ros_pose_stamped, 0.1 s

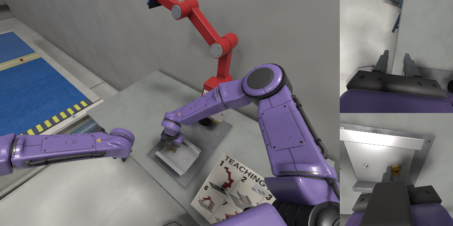R 477 -150 69, 0 0 -100, 67 74 0, 25. L 503 75 165, 49 13 -86, 50 -85 16, 42. Base. Head -18 48. Camera 126 -25 746, 64 -21 -74, -31 -95 0
right_pose: {position: {x: 0.4774, y: -0.1503, z: 0.0694}, orientation: {x: 0.360, y: 0.933, z: 0.000, w: 0.001}}
right_gripper: {position: 0.0252}
left_pose: {position: {x: 0.5029, y: 0.0751, z: 0.1655}, orientation: {x: 0.924, y: 0.274, z: 0.266, w: 0.006}}
left_gripper: {position: 0.0418}
base: {forward: 0.0000, left: 0.0000, turn_left: 0.000}
head: {pan: -0.315, tilt: 0.837}

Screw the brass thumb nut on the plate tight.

right_pose: {position: {x: 0.4769, y: -0.1498, z: 0.0703}, orientation: {x: 0.603, y: 0.798, z: 0.000, w: 0.001}}
right_gripper: {position: 0.0001}
left_pose: {position: {x: 0.5026, y: 0.0752, z: 0.1656}, orientation: {x: 0.924, y: 0.274, z: 0.266, w: 0.006}}
base: {forward: -0.0002, left: 0.0000, turn_left: 0.000}
head: {pan: -0.312, tilt: 0.837}
